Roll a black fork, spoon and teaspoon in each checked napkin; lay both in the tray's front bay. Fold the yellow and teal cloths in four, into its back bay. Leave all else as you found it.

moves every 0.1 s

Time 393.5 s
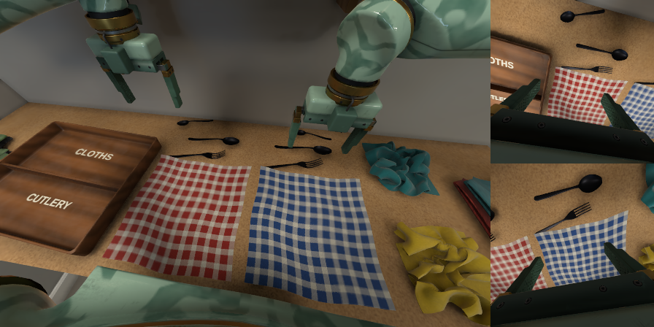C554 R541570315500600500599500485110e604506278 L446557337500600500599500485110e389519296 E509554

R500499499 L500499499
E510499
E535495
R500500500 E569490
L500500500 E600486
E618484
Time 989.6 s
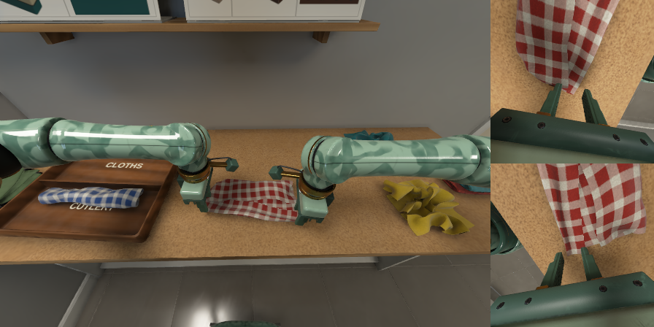C545 R537604303500600500513500599032e608541290 L472603313500600500493500400038e402537295 E500546

R500504499500493500500 L500504500500511500500
R500507499 L500507500500506500503
R500510499 L500510500500504500500
R500511499 L500511500
R500507499 L500507500500501500500
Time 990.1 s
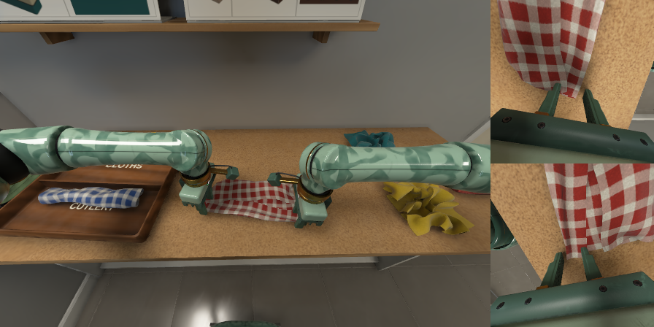C545 R537608303500600500507500600032e608545290 L472608313500600500481500402041e402541295 E500546

hold
hold
R500500499 L500500499
R500501500 L500501500
R500502500 L500502500
R500502500 L500502500
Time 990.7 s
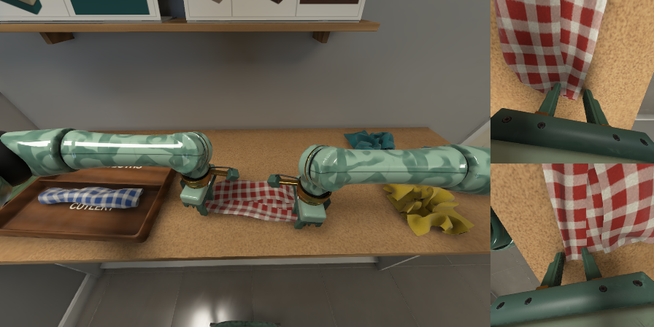C545 R537609303500600500507500600032e608545290 L472609313500600500481500402041e403542295 E500546

R500502499500499500495 L500502499500500500494
R500502499 L500502498
R500503498500500500496 L500502498500500500495
L499502497
R500503497500500500494 L499502496500500500495
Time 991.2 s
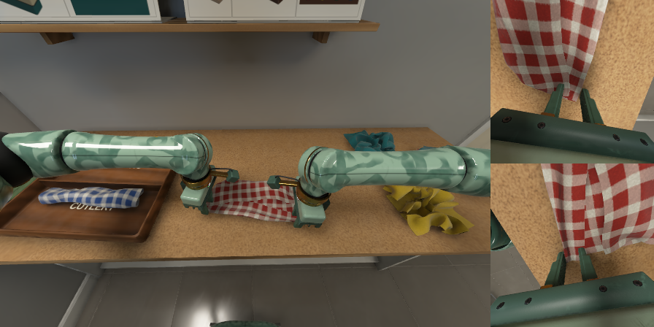C545 R537610303500600501506499600024e608546290 L472609313501600501481501402030e402542295 E500546

R500502496 L499502496
R500502495499500500497 L499502496499500500494
L499502496
R500503497499500500495 L499503496499500501494
R500502496 L499502496
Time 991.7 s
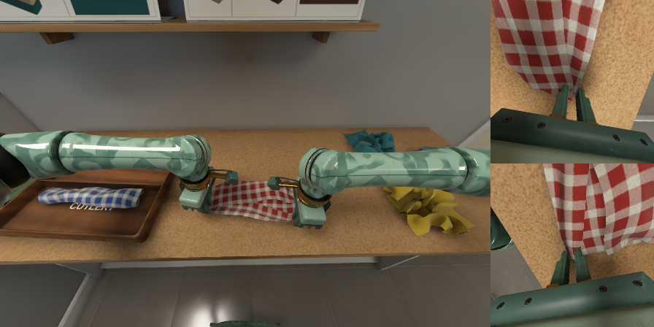C545 R537610303500600501506499600011e608546290 L472609312501600501481501402015e402542295 E500546

R500502496499500500497 L499502496499500500495
L499502495
R500502497499500500497 L499503496499500500497
L499502496
R500503497499501500497 L499502496499500500497
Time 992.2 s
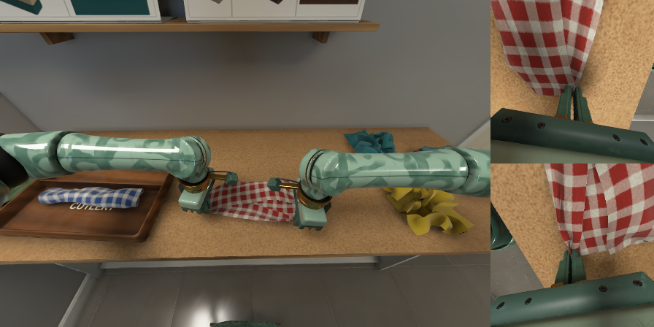C545 R537610302500600501506499600002e608546290 L472609311501600501481501402006e402542295 E500546

R500502497 L499503496
R500502496499500500500
R500502497499500500504 L499502497
L499502497499500501497
hold
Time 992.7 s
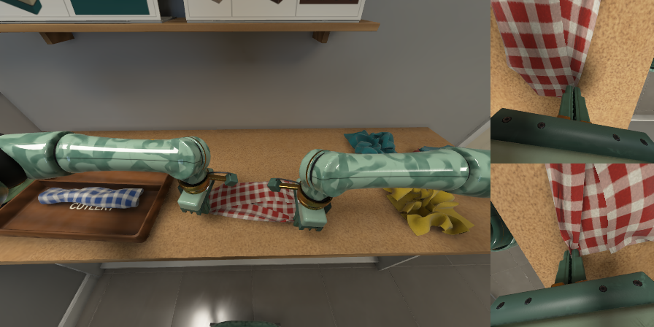C545 R537610301500600501507499600002e608546290 L472609310501600501481501402001e401542294 E500546

hold
L499503497499500500504
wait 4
R501500498499499500500 L499499497
R501497498 L499496497
R501493498499498500500 L499493498500499500500
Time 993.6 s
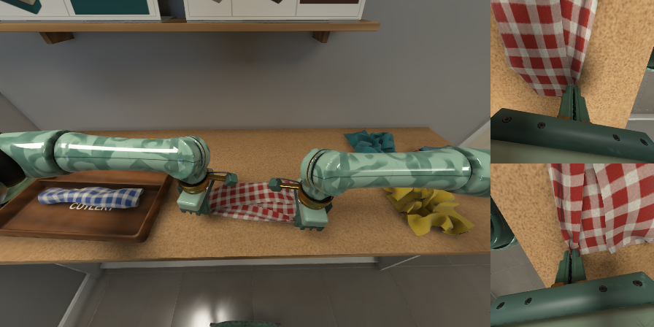C545 R537609301500600500506500600002e609545289 L472608309501600500481500402002e401542294 E500546

R500491498 L499490499500498501500
R500490499500498500500 L499489499
R501491500 L500490498
R501492500500499500500 L500491498499499500500
R500493500499499500500 L500492499
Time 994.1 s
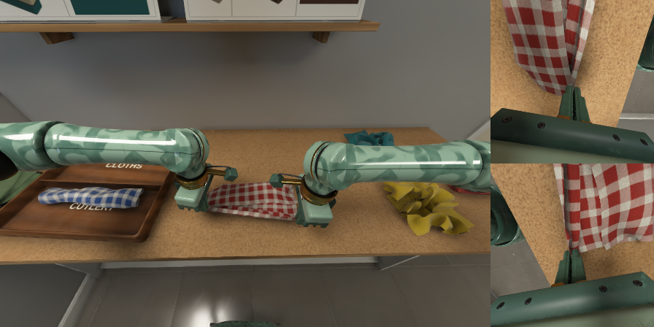C545 R537604301500600500503500600002e609543289 L471603309500600499483499401002e401538294 E500546

R500495500 L499495500500499500500
hold
L500499499
hold
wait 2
R500502499 L500504499
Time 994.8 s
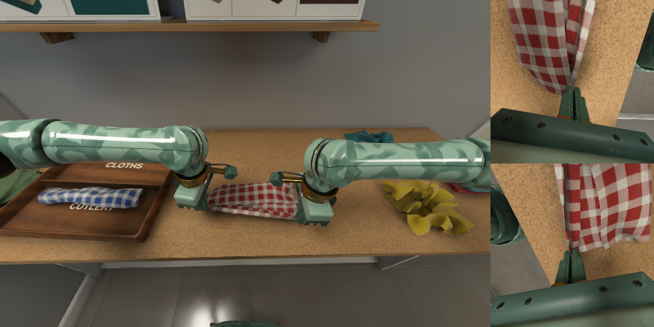C545 R537604301500600499502501600002e609542289 L471603309500600500484500401002e401537294 E500546

R501504498501500499500 L500507498500499500500
R501505498 L499509498500498500500
R500504498 L499509498
R500505498 L500509498501499500500
R501505498 L500508498501499501500
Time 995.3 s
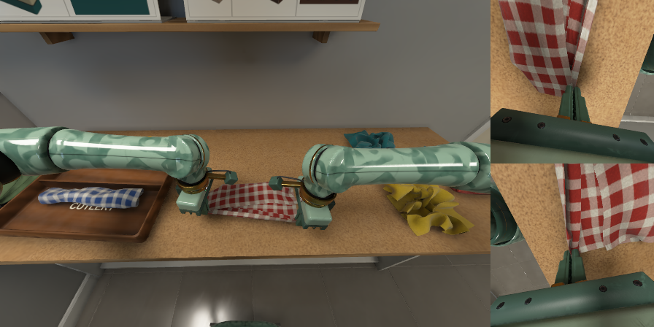C545 R538606300500600500502500600002e609543290 L472607308500600500486500401002e401540294 E500546

R501503499 L500505498500499501500
hold
L499501500
hold
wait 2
L499500500500500500510
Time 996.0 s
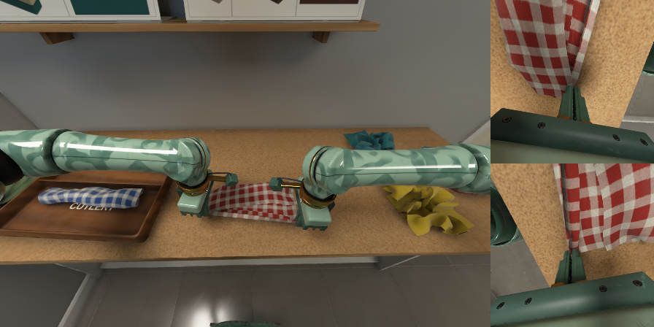C545 R538607300500600500502500600002e609544289 L472608308500600500487500401002e401541294 E500546

L499500501500500500507
L500499503500500500504
L501499504
L501499504500500500509
L501500504
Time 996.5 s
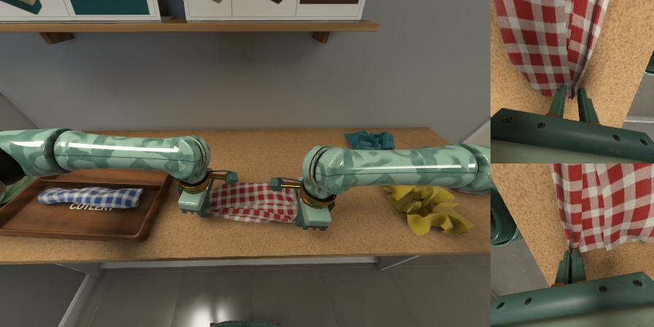C545 R538607300500600500502500600002e609544289 L472608309500600499487499401021e402541295 E500546

L500499503501500500507
L500500503
L500500504500500500507
L501501504
L501500504500500500507
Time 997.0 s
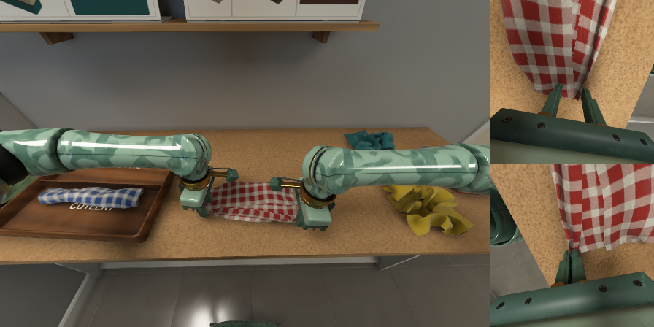C545 R538607300500600500502500600002e609544289 L472609311500600500487500401035e402541295 E500546

L501500503
L500500503500500500507
L500501503
L500501504500500500507
L501501504
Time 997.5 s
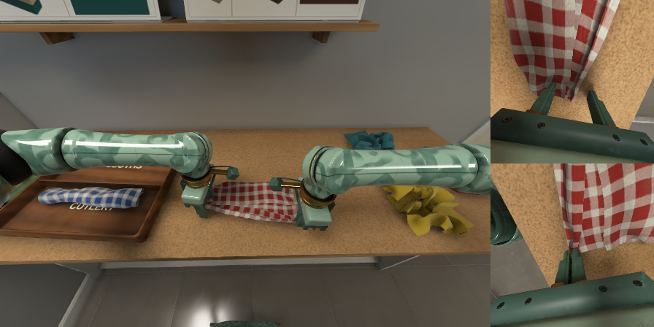C545 R538607300500600500502500600002e609544289 L472609313500600500487500401056e403541295 E500546

L501500503
L500500502
hold
hold
hold
L500494499500500500497
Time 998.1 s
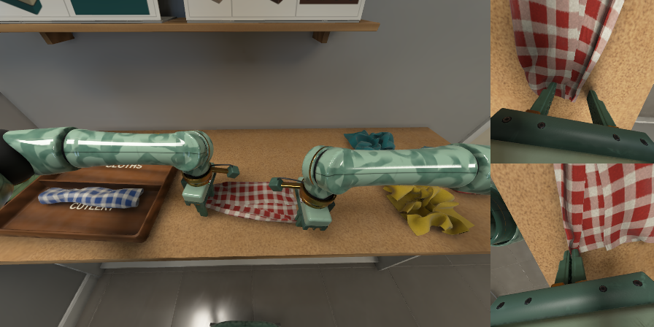C545 R538607300500600500502500600002e609544289 L472609314500600500486500401056e403542296 E500546

L499489499500499500496
L499486499
L499486499
L500486499
L500486499
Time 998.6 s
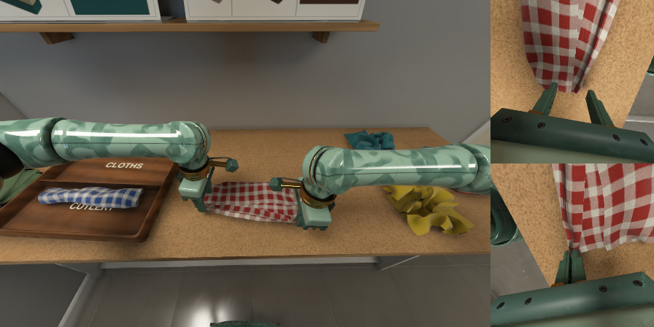C545 R538607300500600500502500600002e609544289 L472603314500600500487500401052e403537295 E500546

L500491499
L500496500501500500497
hold
hold
hold
hold
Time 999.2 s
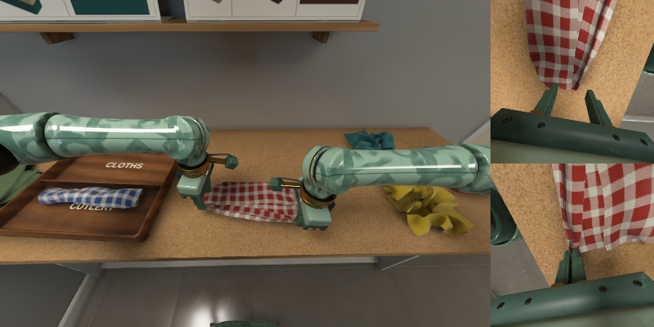C545 R538607300500600500502500600002e609544289 L472600314500600501487501401049e402536295 E500546

L502501496499501500493
L505503493499502500500
L507504491500503500494
L506505491500503500500
L505506492500504500494
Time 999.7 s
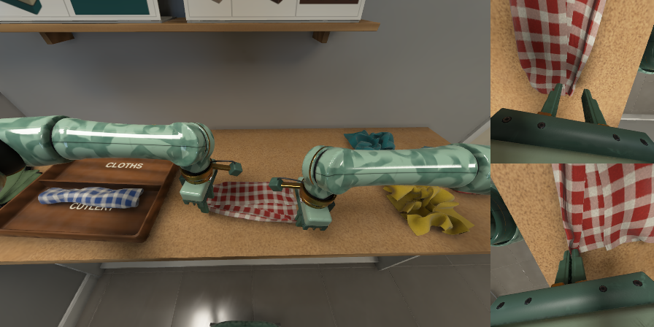C545 R538607300500600500502500600002e609544289 L474602311500600500483500401030e404537296 E500546

L504508494500503500500
L503509495500502500494
L502509496
L501509497
L501509498
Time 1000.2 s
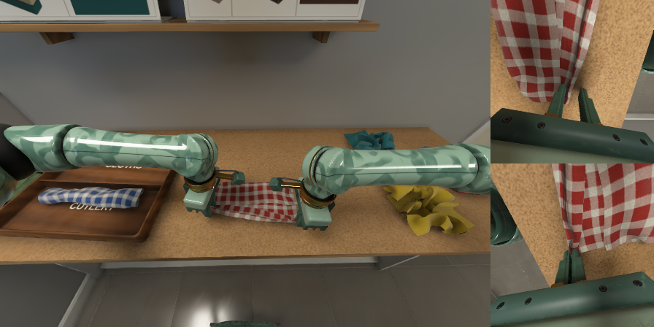C545 R538607300500600500502500600002e609544289 L476607309500600500481500402024e405540297 E500546

L500506499
hold
L500499500500500500497
hold
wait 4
L500500499
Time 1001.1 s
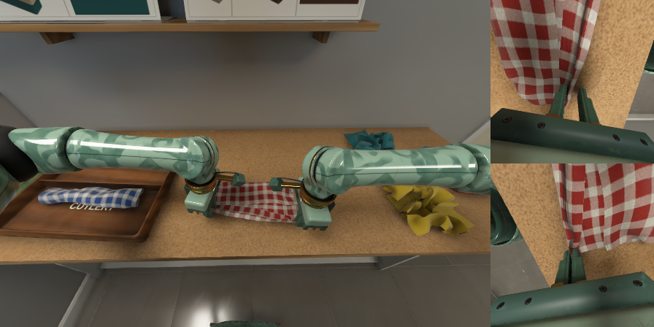C545 R538607300500600500502500600002e609544289 L476608309500600500481500402021e405541297 E500546

L500501499
hold
L500501500
L500502500500500500497
L500502499
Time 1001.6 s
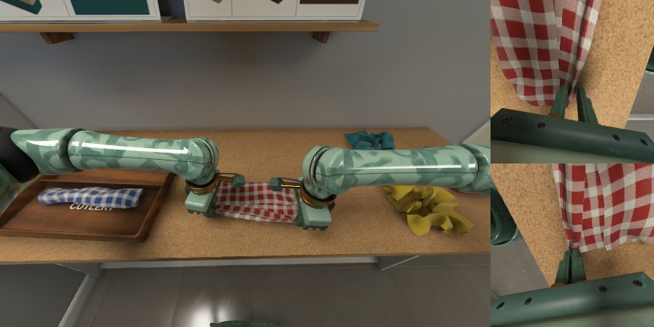C545 R538607300500600500502500600002e609544289 L476609309500600499480499402018e405541297 E500546

L500501498500500500496
hold
L500501498500500500496
hold
L499501498
hold
